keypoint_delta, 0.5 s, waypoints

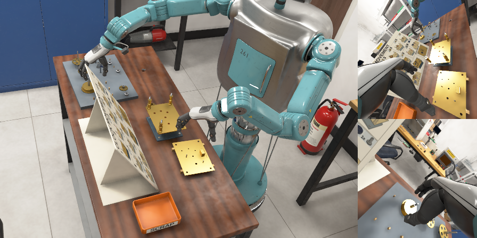R -234 938 1228, 0 100 0, -91 0 -41, 63, tips 15 8 124, 24 86 125, 7 86 125. L 167 860 865, 0 100 0, 92 0 -39, 96, tips 15 12 123, 21 -106 124, 4 -106 125. Base. Camera 1892, 8 68 73, 99 -12 0

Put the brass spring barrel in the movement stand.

R470531508506500499496500500t500500500i500500500m500500500 L500500500 B500500500
